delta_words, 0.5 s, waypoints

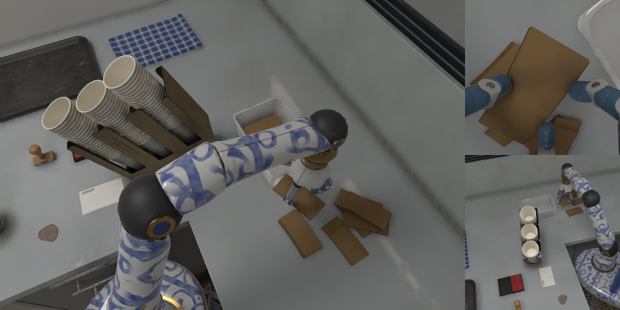R 153 706 324, -1 100 0, 67 1 75, 56, tips 0 -41 147, 28 21 146, -25 20 145. Base. Camera 831, -2 86 52, 100 3 0

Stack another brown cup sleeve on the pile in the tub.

R left 61 up 1 away 150 tipaway 3 ccw 44 tipright 1 close 15t500513497i493491497m505492497 B500500500
